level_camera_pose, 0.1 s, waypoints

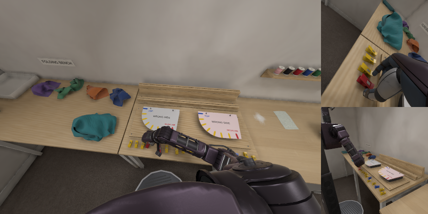R -72 640 208, 1 100 0, -94 1 33, 20, tips 13 16 105, 13 63 105, 5 36 62, -8 34 56, -18 33 50. Base. Head -12 53. Camera 672, 0 80 60, 100 0 0
R482660302501600500406501533020t500500500i500500500m500500500r500500500l500500500 B500500500 E500500

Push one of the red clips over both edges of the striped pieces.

R481660302500600500406500533020r500500499 E501500
